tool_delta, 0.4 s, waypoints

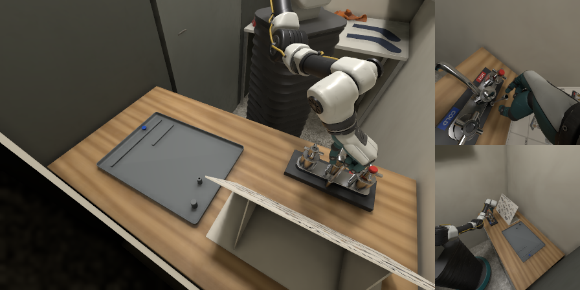R 319 452 303, 0 100 0, 86 0 -51, 19, tips 15 23 124, 15 71 126, 6 43 72, -10 40 62, -21 39 57. Base. Camera 589, -3 76 65, 100 4 0

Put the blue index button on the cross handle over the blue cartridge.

R498495483500500501501t500500500i499501500m500500502r500500503l500500502 B500500500
